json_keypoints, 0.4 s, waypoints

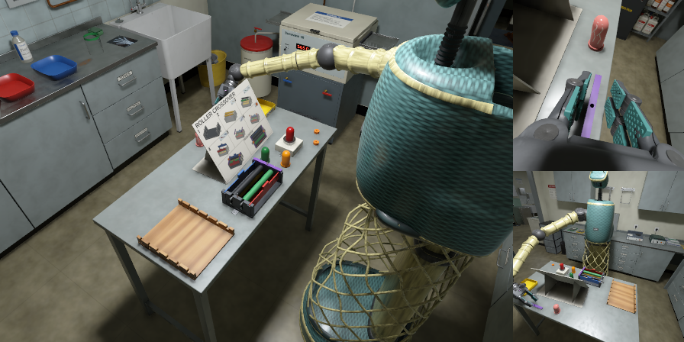R 933 -324 68, 12 76 -64, 99 -16 0, 34. Base. Camera 134 951 1105, 30 -65 -70, -91 -42 0
{"arm": {"points": [918.4, -415.6, 145.1, 906.4, -320.3, 68.2, 959.7, -328.7, 68.4]}, "base": [0.0, 0.0, 0.000]}

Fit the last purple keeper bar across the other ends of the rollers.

{"arm": {"points": [918.6, -412.5, 117.9, 906.4, -317.1, 41.2, 959.7, -325.4, 41.4]}}
